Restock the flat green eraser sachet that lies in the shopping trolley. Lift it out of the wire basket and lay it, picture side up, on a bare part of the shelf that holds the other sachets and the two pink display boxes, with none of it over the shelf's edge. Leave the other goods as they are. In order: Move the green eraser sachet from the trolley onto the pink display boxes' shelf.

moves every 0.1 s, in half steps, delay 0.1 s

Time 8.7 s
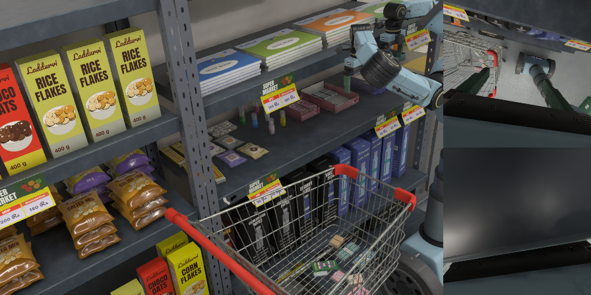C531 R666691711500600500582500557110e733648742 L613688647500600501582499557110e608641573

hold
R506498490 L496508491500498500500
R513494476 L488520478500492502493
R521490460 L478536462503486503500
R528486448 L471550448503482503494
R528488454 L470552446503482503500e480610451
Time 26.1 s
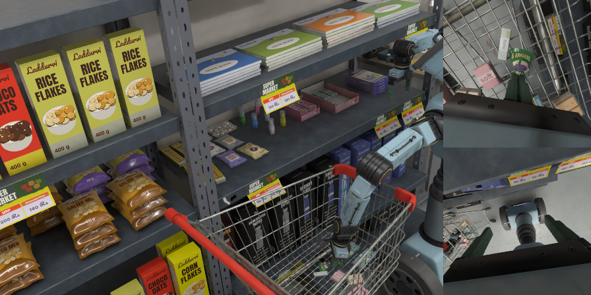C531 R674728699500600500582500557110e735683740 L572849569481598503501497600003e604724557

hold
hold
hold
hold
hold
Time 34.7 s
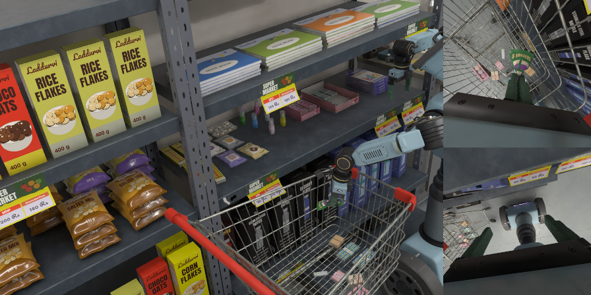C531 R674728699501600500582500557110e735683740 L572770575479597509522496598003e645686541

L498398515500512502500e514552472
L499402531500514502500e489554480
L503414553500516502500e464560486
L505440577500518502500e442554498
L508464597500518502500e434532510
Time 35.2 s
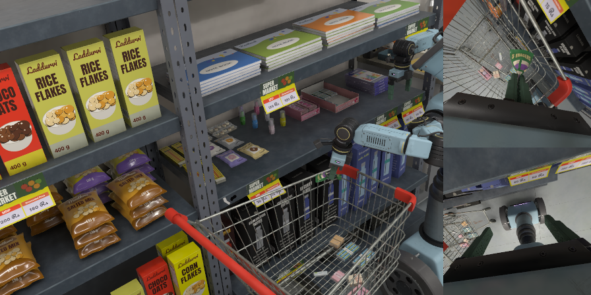C531 R674728699501600500582500557110e735683740 L573743581478597512534496594003e647699535

L510486607500520502500
L511500611503520503500
L513508610503518503500
L513510610502518501500
L513508610500518502500
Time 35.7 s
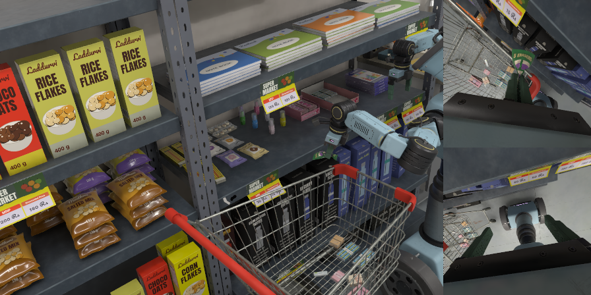C531 R674728699500600500582500557110e735683740 L575739609478596516550497586003e629703540

L512508608503518503500
L512506608503518503500
L512506608502518501500
L513508610500518502500
L512508608500518502500e405608624
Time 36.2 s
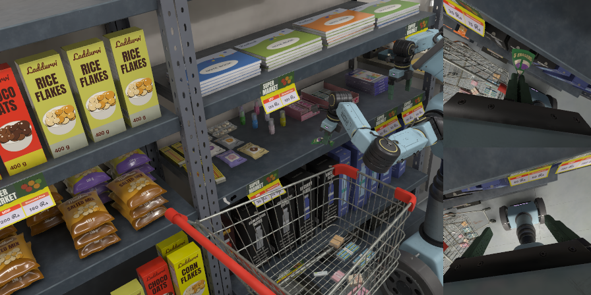C531 R674728699500600500582500557110e735683740 L579740638479596521564498577003e605711557

L510510609502518501500e424604634
L509514609503518503500e449576628
L507518610501516504500e466540613
L502524607500514502500e479508590
L494532602500514502500e487504580
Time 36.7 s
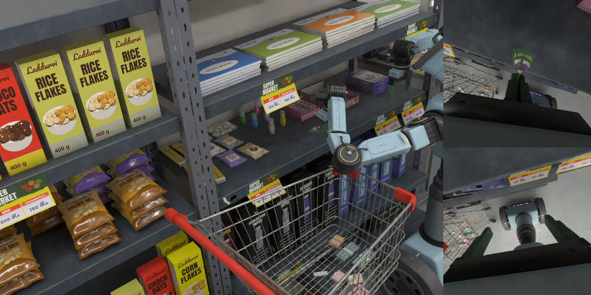C531 R674728699501600500582500557110e735683740 L581744666480595524576499566003e587732590

L489540597500512502500e493514572
L485546590502510501500
L485550580502508501500
L489552554
L493546531
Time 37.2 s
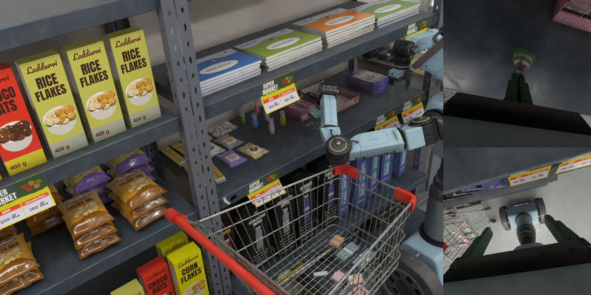C531 R674728699501600500582500557110e735683740 L578754692482595526582500558003e585736610

L495538514
L498530507
L499516504
hold
hold
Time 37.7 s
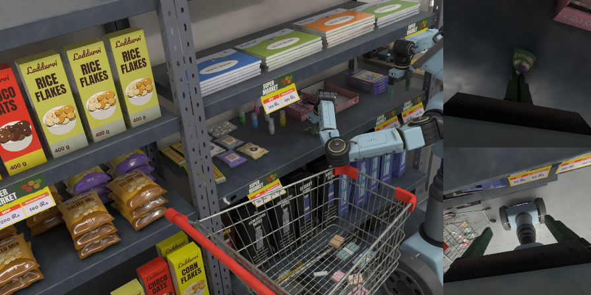C531 R674728699501600500582500557110e735683740 L577762697482595527582500557003e586739612

hold
L500502500500500500540
L500502500500500500540
L500500500500500500540
L502500501500500500529
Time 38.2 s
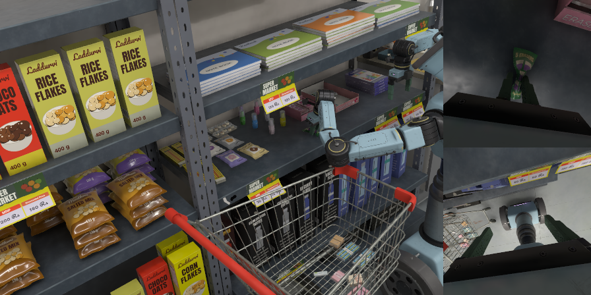C531 R674728699500600500582500557110e735683740 L577762697481595527582500557026e586739612

hold
hold
L500498498
L502486493
L507468488
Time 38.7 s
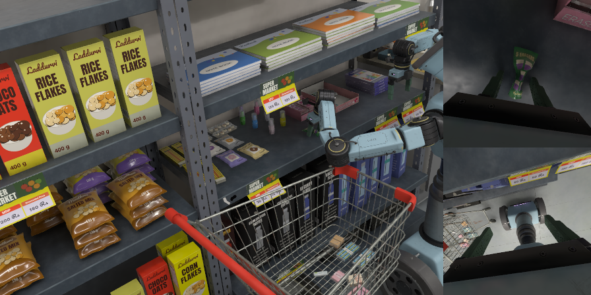C531 R674728699501600500582500557110e735683740 L577762696481595527582500557055e586739612

L518454475
L529450460
L539456441
L547466431e499474445
L547472433e500468442
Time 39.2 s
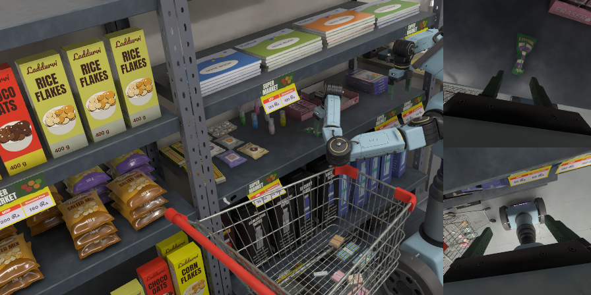C531 R674728699501600500582500557110e735683740 L585751686481594527582500557055e585735607

L541478440e503472446
L532484455e504482460
L521488468e503488472
L511496485e501498489
hold
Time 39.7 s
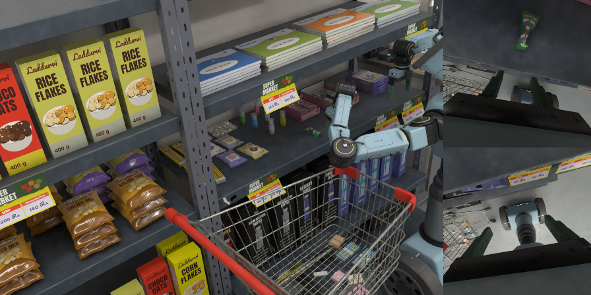C531 R674728699501600500582500557110e735683740 L593746673481594527582500558055e586729594

L500500500
hold
hold
hold
hold
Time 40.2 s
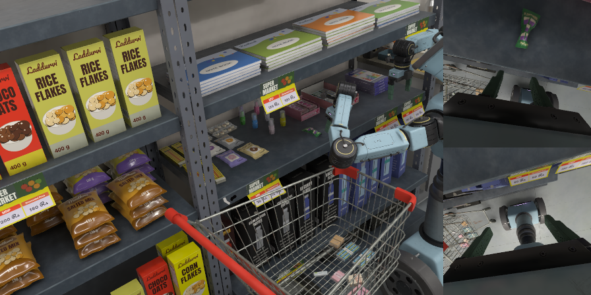C531 R674728699500600500582500557110e735683740 L593746673481595527582500557055e586729594

hold
hold
hold
hold
hold
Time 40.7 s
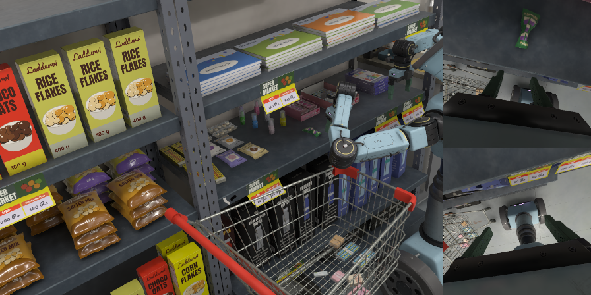C531 R674728699501600500582500557110e735683740 L593746673481595527582500557055e586729594

done
